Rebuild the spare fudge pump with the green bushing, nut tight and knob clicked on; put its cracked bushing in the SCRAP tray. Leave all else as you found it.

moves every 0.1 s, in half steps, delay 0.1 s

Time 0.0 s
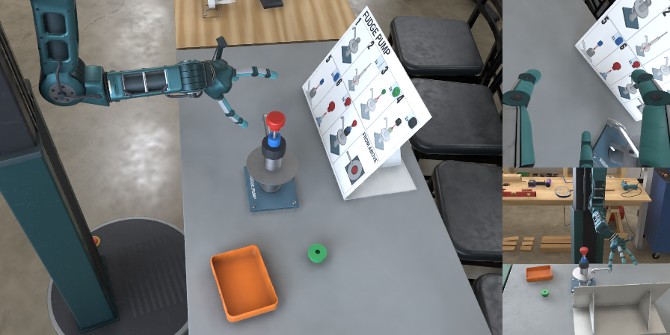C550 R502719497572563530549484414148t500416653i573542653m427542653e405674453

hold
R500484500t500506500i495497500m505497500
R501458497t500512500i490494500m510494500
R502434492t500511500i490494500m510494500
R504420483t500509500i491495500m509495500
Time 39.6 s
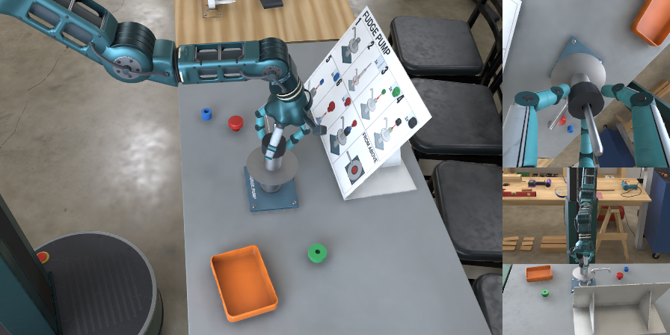C550 R516710443479598495405478477055t500462653i530517652m470517652e446647441

R497500499498498501500t500526491i472484486m528484486
R498500501498484501500t500535485i462478476m538478476
R498500501500462500500i464479477
R497498502501430502500
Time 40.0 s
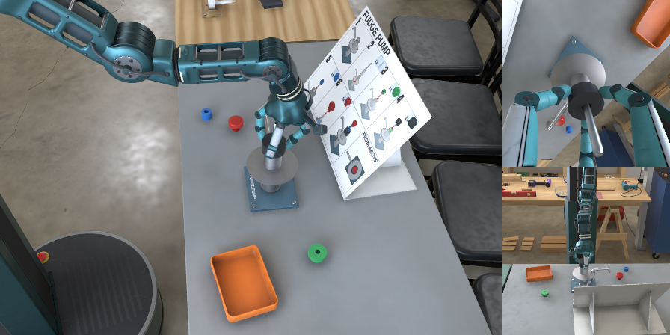C550 R516711443479598493406478473049t500464652i527516651m472516651e446647441

R495498503499402503500t500532486
R495498503498386501500m536479477
R495498503500382500500
R492498503499382503500
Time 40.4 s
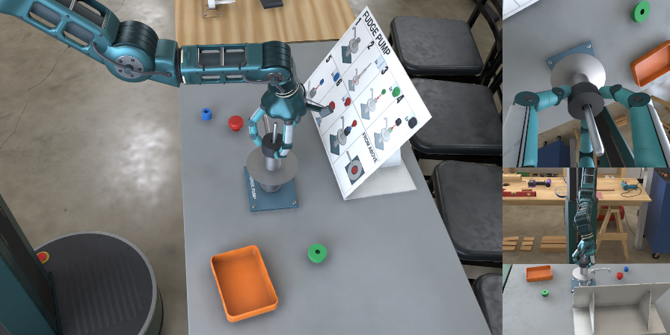C550 R516711443489598481449478417049t500465652i527516651m472516651e447645440

R492498503499382503500
R491498501499384503500
R491498501498384501500
R492498498498384501500
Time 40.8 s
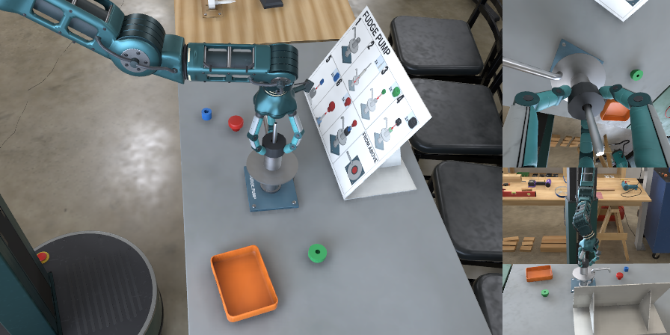C550 R516710443507598479528478406049t500465652i527516651m472516651e452639440

R492498498497382502500
R492498498496382500500
R492498495497384499500
R492498495497384499500
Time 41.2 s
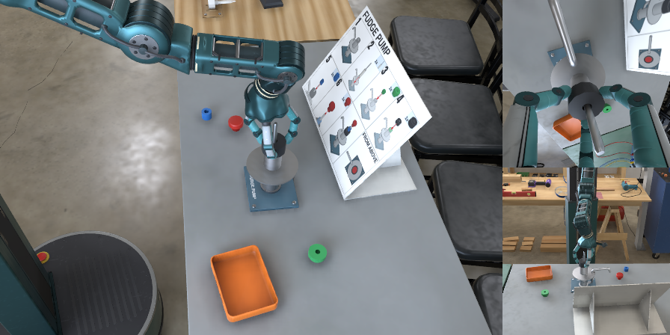C550 R516710444520597489583477450049t500465651i527516651m472516651e455634440

R494498494497384499500
R494498494496382500500
R496498493497382499500
R497498495497384499500
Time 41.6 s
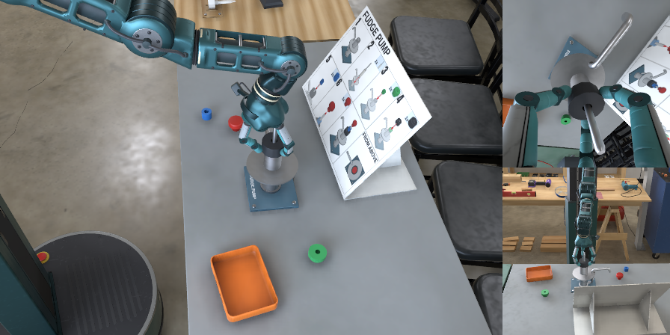C550 R516710444522597508593477528049t500465651i527516651m472516651e456632442

R497498495499382498500
R498498494498382497500
R500498496498384497500
R500498496499384498500
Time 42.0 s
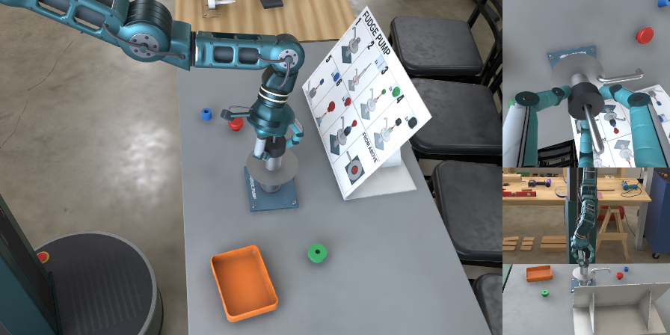C550 R516710444509597521541477588049t500465651i527516651m472516651e453637444

R501498497499382498500
R501498497501382497500
R501496497501382497500
R502498499502382499500m537478476
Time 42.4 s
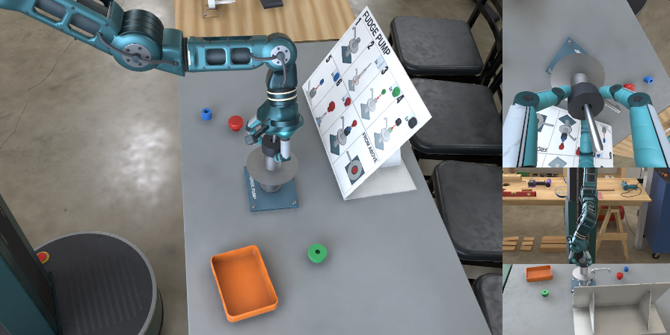C550 R516710444489597520453477585049t500465651i527515651m472516651e448644444

R500498500502386499500
R500496500502402499500
R500498500502424499500
R500498500502458499500
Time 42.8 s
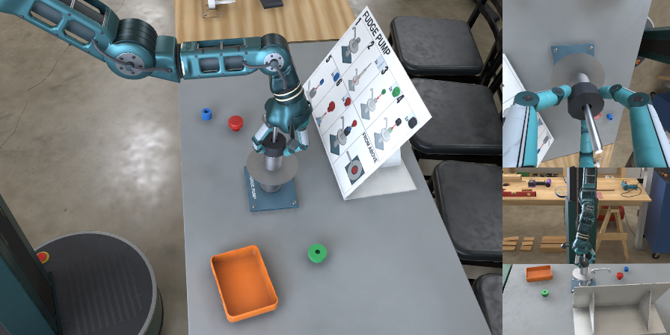C550 R516710443479597508409477536049t500465651i527515651m472516651e446646443

R499498498502484499500
hold
hold
Rt500525491i472484485m529482484
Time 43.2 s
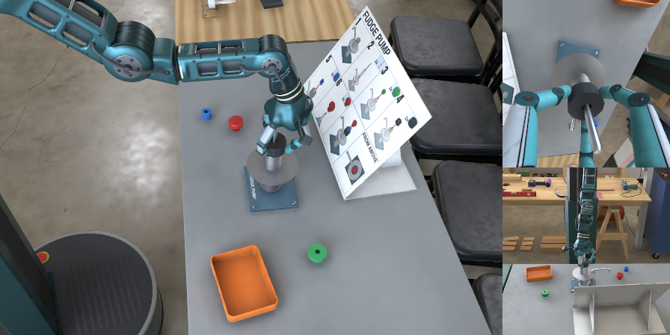C550 R516710443478598504404478518049t500465652i527515651m472516651e445647442

Rt500509498i490494497m511493497
Rt500499500i500500501m500500501
R500498500500504500500t500499500i501501500m499500500
R500500500500518500500t500499499i501501499m499501499
R500500500500538500500t500499499i502501499m499501499
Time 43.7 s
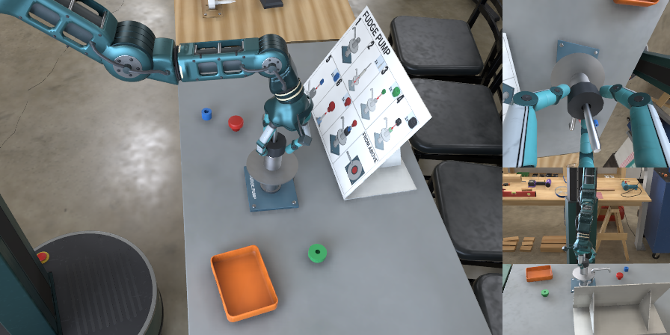C550 R516710443478598505405478522054t500462652i529517652m470517652e445647442

R501498497500562500500t500496500i505503500m495503500
R501498497499580498500t500495501i506504501m494503501
R499500498499590498500t500497501
R497500499499592498500t500500501m498501500
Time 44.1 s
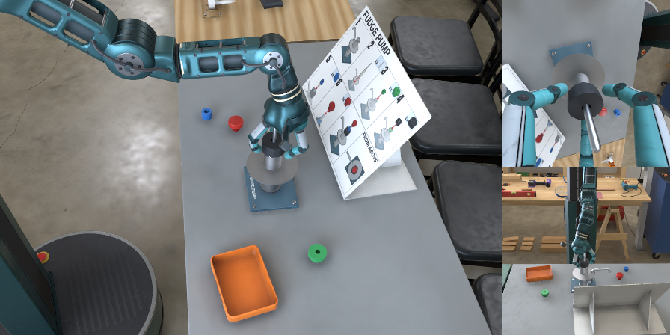C550 R516710443485598515429478567065t500457652i534520652m465520653e446646443

R499500498497592499500
R499500498498592501500
R498498501500592500500
R498500501500592500500
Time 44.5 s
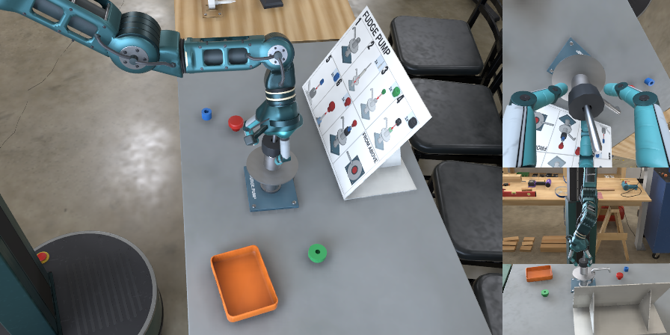C550 R516710443495598521478479595066t500458653i535520652m464521652e448643444

R498500501500592500500
R498500501498590501500
R497498502498582501500
R498498501500568500500
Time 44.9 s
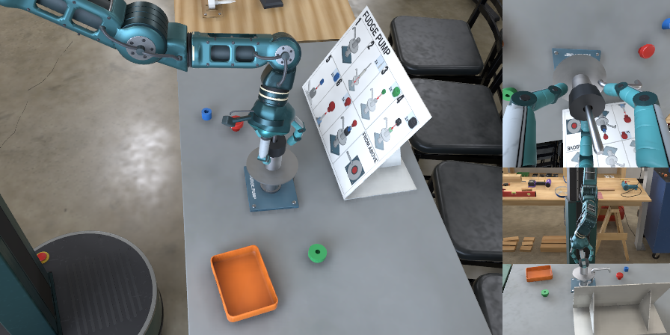C550 R516710443510598518546479586066t500458653i535520652m464521652e453637444

R497500499501540502500
R499498498501516502500
hold
hold
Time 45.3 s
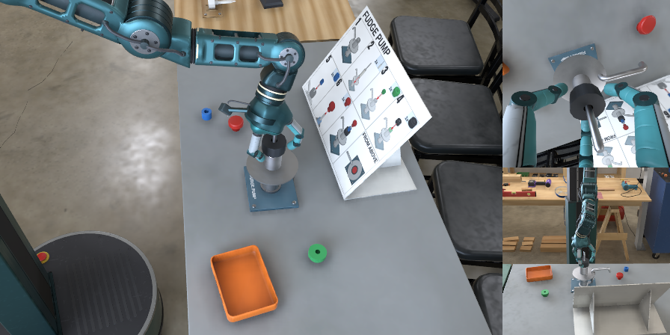C550 R515710443513598516562479576066t500458653i535520652m464521652e454634444

Rt500503500i498499500m502499500
R503502501t500509500i493496500m507496500
Rt500503500i499499500m501499500
R503500501500496500500t500510497i488493496m512493497
R500500500500482500500t500521492i474485488m526485489
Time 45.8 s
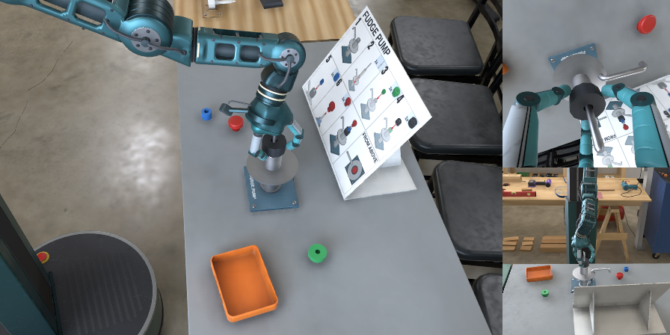C550 R516710443513598516561479576056t500464653i531518652m468519652e455633444

R500500500500462500500t500531486i462478478m538478478
R500498500499430498500t500531486i461478476m539477476
R502498499501404497500t500531486
R502498499502392499500
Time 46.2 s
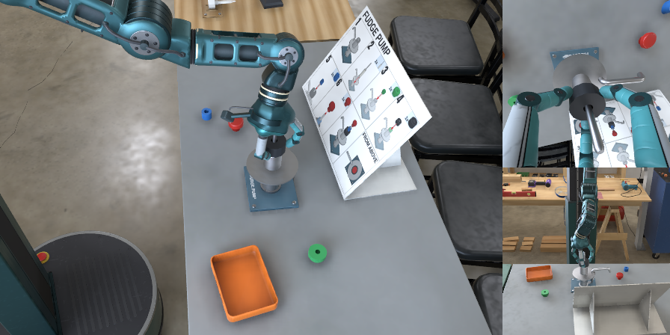C550 R516710443508598519538479590049t500468651i528516651m470517652e453636444

R503498501500390500500
R501498502500388500500
R501498502502386499500
R499498503502388499500
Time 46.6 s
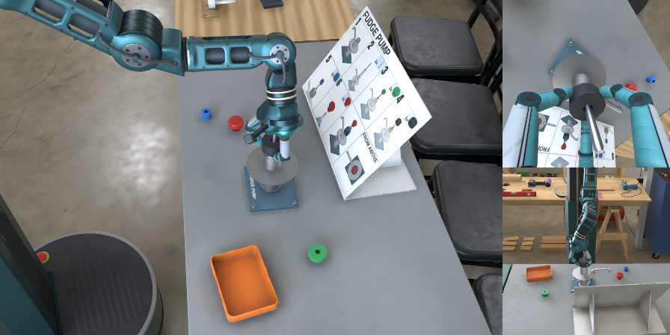C550 R516710443490598518454479586049t500468651i527516651m470517652e447644444

R499498503502392499500
R499494503502406499500
R499490503502426499500
R498492501502458499500
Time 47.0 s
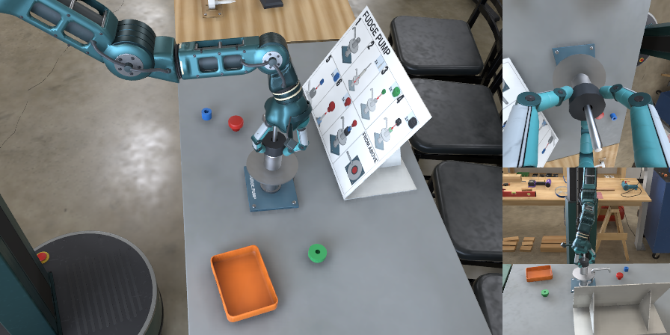C550 R516709443481598508411480540049t500468651i527516651m470517652e445647443

hold
R500500500501498502500
hold
hold
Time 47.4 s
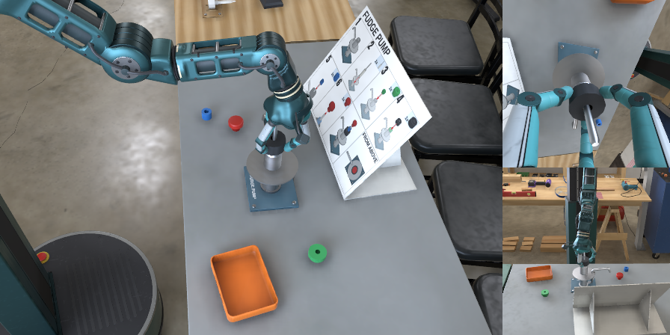C550 R516708443480598505405480523049t500468651i527516651m470517652e445648442

R498500501
R498496501
R498474501
R500448500
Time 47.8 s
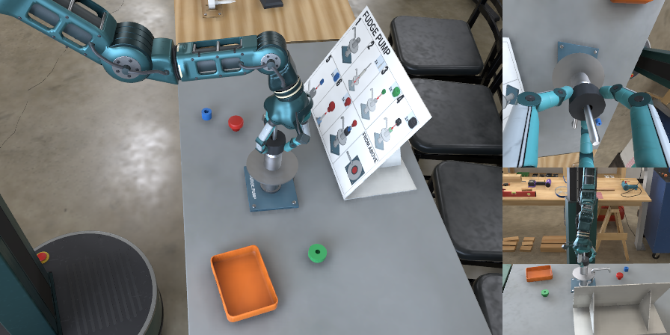C550 R516706443480598505405479523049t500468651i527516651m470517652e445648442

R500426500
R500416500
R497414499
R494422494
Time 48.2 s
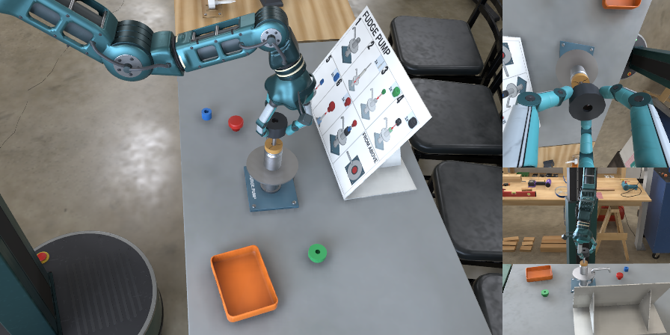C550 R516690443481598505405480523049t500468651i527516651m470517652e446646442

R478456481500506500500
R464494466500512500500
R452540455501516502500
R450572452501520502500
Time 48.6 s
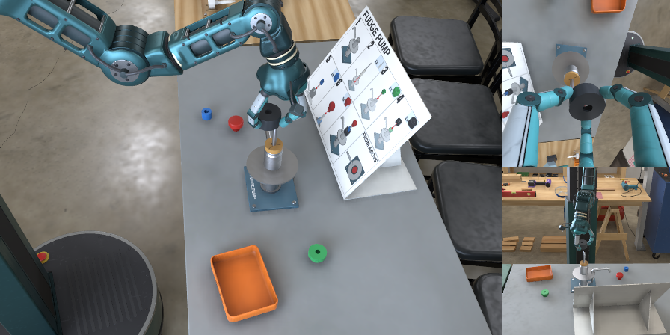C550 R511686439481598506406480528049t500468651i527516651m470517651e444648441

R453594457499522503500
R459598462498522501500
R461600466500520500500
R461602466500520500500
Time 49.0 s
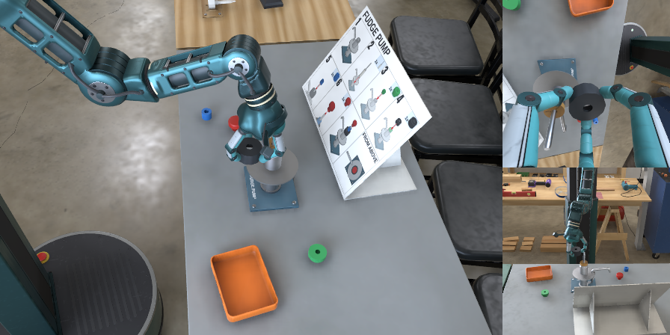C550 R500707429481598510412479544049t500468651i527516651m470517651e431660436

R463600465500520500500
R460600464500520500500
R462600467499520498500t500530486i463480477m539477476
R467598471499518498500
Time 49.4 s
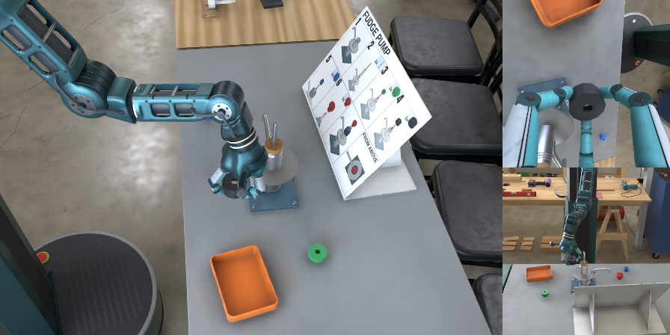C550 R493726423482598512419479554049t500468651i527516651m470517651e425664434

R481588481
R492574491499504498500
R499554498
R500536500i462480477
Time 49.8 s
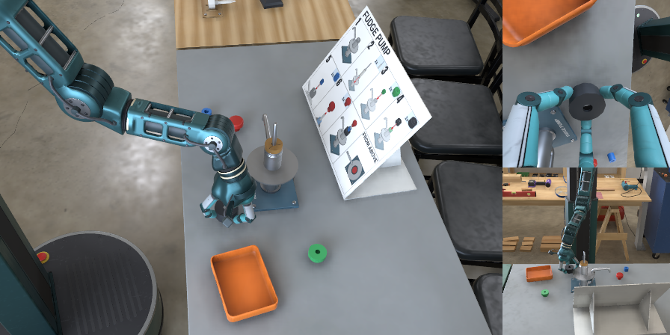C550 R489744419484598513423479560049t500468651i528516651m470517652e423664433

R501518502
hold
hold
Ri462480476m539477475
